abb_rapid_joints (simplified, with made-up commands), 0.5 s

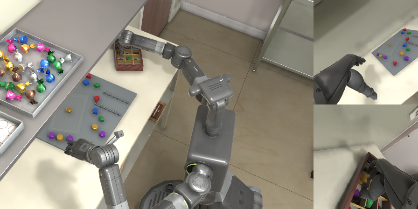R joints 93 56 -81 57 50 -80 72, 602 -593 37, 0 0 -100, 36 -93 0, 19, tips 17 23 106, 17 70 107, 6 43 74, -10 41 66, -22 40 59. L joints 99 58 -49 105 88 -88 30, 495 238 267, 6 -17 -98, -94 33 -11, 96, tips 15 12 123, 21 -106 124, 4 -106 125, -13 -107 122, -28 -104 102. Torso joints 207. Base. Camera 217 907 1495, 5 -63 -77, -96 -24 13
T_ROB_R: MoveAbsJ [93.1,55.9,-81.1,56.8,50.2,-80.4,71.9], v10, fine, tool0;
T_ROB_R: g_MoveTo 18.7;
T_ROB_R: Set_thumb [16.5,23.2,106.0];
T_ROB_R: Set_index [17.2,70.2,107.4];
T_ROB_R: Set_middle [6.4,43.4,73.8];
T_ROB_R: Set_ring [-9.8,40.8,65.6];
T_ROB_R: Set_little [-21.8,40.0,58.5];
T_ROB_L: MoveAbsJ [98.7,57.7,-49.4,105.1,87.6,-88.1,29.9], v10, fine, tool0;
T_ROB_L: g_MoveTo 96.0;
T_ROB_L: Set_thumb [15.1,12.0,123.1];
T_ROB_L: Set_index [21.1,-105.7,124.2];
T_ROB_L: Set_middle [4.0,-106.2,125.3];
T_ROB_L: Set_ring [-12.5,-106.9,121.5];
T_ROB_L: Set_little [-28.1,-104.4,102.2];
Set_torso [207.0];
Set_base [0.0,0.0,0.0];

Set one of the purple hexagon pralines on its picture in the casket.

T_ROB_R: MoveAbsJ [96.5,59.4,-81.7,72.9,52.0,-86.3,73.2], v150, fine, tool0;
T_ROB_R: g_MoveTo 19.2;
T_ROB_R: Set_thumb [16.5,23.1,106.0];
T_ROB_R: Set_index [17.2,70.3,107.3];
T_ROB_R: Set_middle [6.4,43.5,73.9];
T_ROB_R: Set_ring [-9.8,39.8,65.9];
T_ROB_R: Set_little [-20.8,39.0,59.3];
T_ROB_L: MoveAbsJ [98.4,57.8,-49.5,105.2,87.5,-87.8,29.9], v10, fine, tool0;
Set_torso [208.8];
Set_base [0.2,0.0,0.0];
